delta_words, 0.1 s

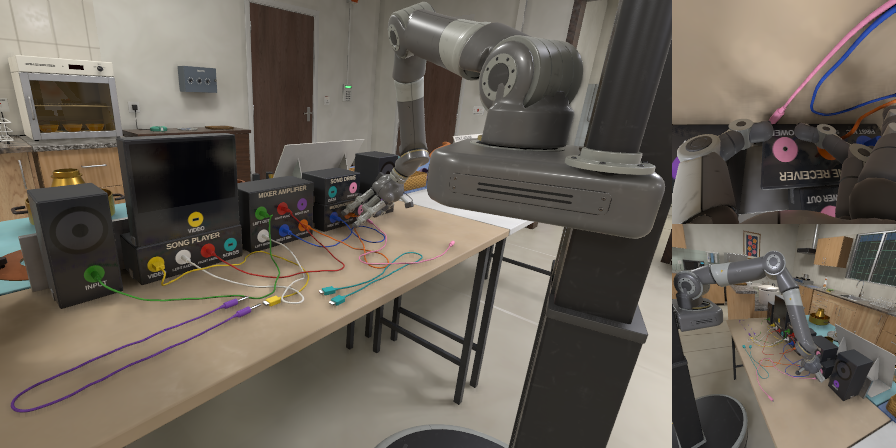R 140 408 1293, -42 86 28, -67 -9 -74, 26, tips 0 -26 157, 30 124 157, 0 24 160, -30 124 158. Base. Camera 437, 1 32 95, 100 -4 0

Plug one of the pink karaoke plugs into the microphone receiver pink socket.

R down 3 close 2t500500500i500500500m500499500r500501500 B500500500
